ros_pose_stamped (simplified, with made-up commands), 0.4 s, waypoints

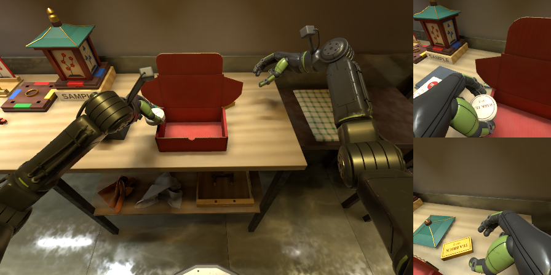R 691 -180 148, -5 71 -71, 100 7 0, 52, tips 15 13 124, 24 80 125, 6 80 125, -10 40 66, -21 39 60. L 541 155 119, 34 -44 -83, -78 -63 1, 52, tips 15 -13 124, 24 -79 125, 6 -81 125, -10 -43 56, -22 -42 51. Base. Head 0 50. Camera 101 0 540, 64 0 -77, 0 -100 0
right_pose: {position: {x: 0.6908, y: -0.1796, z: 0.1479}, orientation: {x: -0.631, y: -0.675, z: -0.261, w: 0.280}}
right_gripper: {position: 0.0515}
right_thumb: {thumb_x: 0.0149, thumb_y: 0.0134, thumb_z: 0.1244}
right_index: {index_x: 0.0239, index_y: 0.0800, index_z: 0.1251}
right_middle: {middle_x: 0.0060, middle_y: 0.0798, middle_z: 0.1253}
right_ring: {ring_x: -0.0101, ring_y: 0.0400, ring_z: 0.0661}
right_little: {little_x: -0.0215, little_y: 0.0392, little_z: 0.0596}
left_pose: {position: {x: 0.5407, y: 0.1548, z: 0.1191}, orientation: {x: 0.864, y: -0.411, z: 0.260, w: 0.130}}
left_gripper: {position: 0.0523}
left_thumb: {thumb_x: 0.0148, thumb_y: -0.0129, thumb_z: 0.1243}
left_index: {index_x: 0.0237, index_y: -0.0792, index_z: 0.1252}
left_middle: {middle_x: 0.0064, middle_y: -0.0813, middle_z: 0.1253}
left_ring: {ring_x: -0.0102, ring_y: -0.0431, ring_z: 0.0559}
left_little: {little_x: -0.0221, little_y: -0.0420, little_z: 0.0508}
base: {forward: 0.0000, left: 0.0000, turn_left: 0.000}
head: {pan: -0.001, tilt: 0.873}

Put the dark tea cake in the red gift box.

right_pose: {position: {x: 0.6908, y: -0.1804, z: 0.1477}, orientation: {x: -0.631, y: -0.675, z: -0.261, w: 0.280}}
right_gripper: {position: 0.0514}
right_thumb: {thumb_x: 0.0146, thumb_y: 0.0135, thumb_z: 0.1246}
right_index: {index_x: 0.0240, index_y: 0.0798, index_z: 0.1252}
right_middle: {middle_x: 0.0060, middle_y: 0.0800, middle_z: 0.1253}
right_little: {little_x: -0.0214, little_y: 0.0393, little_z: 0.0596}
left_pose: {position: {x: 0.5644, y: -0.0007, z: 0.1131}, orientation: {x: 0.779, y: -0.554, z: 0.237, w: 0.171}}
left_gripper: {position: 0.0369}
left_thumb: {thumb_x: 0.0158, thumb_y: -0.0249, thumb_z: 0.1233}
left_index: {index_x: 0.0225, index_y: -0.0743, index_z: 0.1249}
left_middle: {middle_x: 0.0064, middle_y: -0.0764, middle_z: 0.1243}
left_ring: {ring_x: -0.0102, ring_y: -0.0431, ring_z: 0.0560}
left_little: {little_x: -0.0217, little_y: -0.0417, little_z: 0.0509}
base: {forward: 0.0000, left: 0.0001, turn_left: 0.000}
